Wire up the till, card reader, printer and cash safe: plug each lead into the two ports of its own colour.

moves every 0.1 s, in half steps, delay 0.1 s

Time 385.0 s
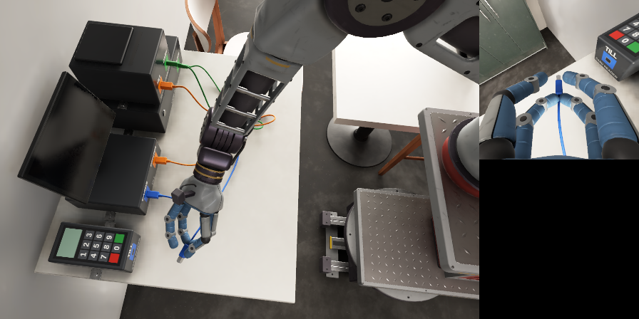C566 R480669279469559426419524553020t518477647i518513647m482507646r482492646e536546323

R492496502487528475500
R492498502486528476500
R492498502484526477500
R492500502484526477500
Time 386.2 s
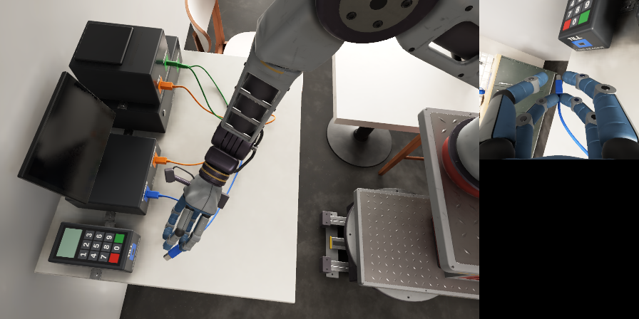C566 R475668280451549428481575564020t518477647i518513647m482507646r482492646e535548324

R498502501478528487500
R498502501476528488500
R498502501477530489500
R500502500476530492500
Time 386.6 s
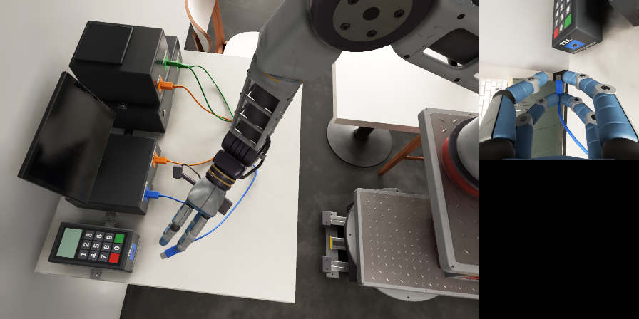C566 R474668281441542431501586552020t518477647i518513647m482507646r482492646e534550323

R500502500476528492500
R498502501476528492500
R499502498474530493500
R499504498475530495500
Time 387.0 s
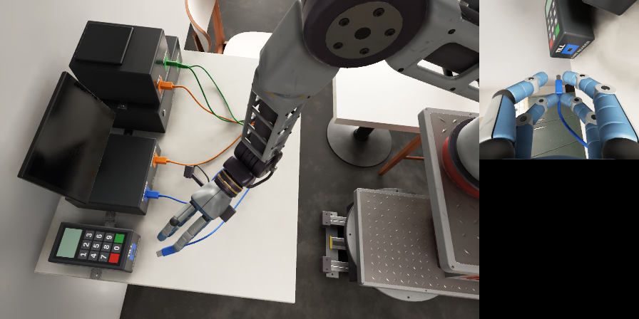C566 R474668281429535439516593534020t518477647i518513647m482507646r482492646e533553320

R497506499476530496500
R496508497474530497500
R492510497474528497500
R488512499479526499500
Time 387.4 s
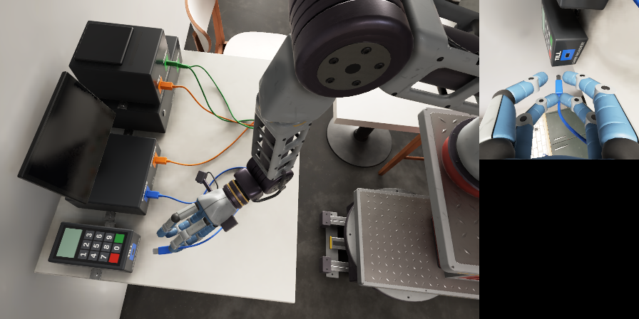C566 R473669281418526449523597512020t518477647i518513647m482507646r482492646e531559314

R486516498484522499500
R479524499491512500500
R474528502
R481518503
